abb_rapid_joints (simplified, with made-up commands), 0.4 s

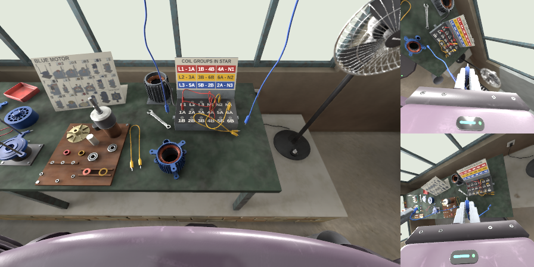R joints 164 32 -119 80 -76 55 -25, 491 -136 578, 40 38 -83, -5 -90 -44, 9. L joints 159 38 -108 85 -77 45 26, 488 124 580, 47 -42 -78, 65 -43 63, 9. Torso joints 636. Base. Head 2 55. Camera 127 3 589, 58 2 -82, 4 -100 0
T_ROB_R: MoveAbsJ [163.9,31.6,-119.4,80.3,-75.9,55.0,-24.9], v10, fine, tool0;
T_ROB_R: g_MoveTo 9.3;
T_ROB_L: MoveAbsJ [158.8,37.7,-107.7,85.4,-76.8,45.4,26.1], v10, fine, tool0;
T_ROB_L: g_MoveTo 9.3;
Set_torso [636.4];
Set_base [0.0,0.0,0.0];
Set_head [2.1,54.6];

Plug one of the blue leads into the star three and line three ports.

T_ROB_R: MoveAbsJ [163.3,33.2,-118.5,81.7,-76.3,53.8,-21.8], v20, fine, tool0;
T_ROB_R: g_MoveTo 0.0;
T_ROB_L: MoveAbsJ [158.3,37.6,-106.6,86.6,-77.2,44.4,30.5], v20, fine, tool0;
T_ROB_L: g_MoveTo 0.0;
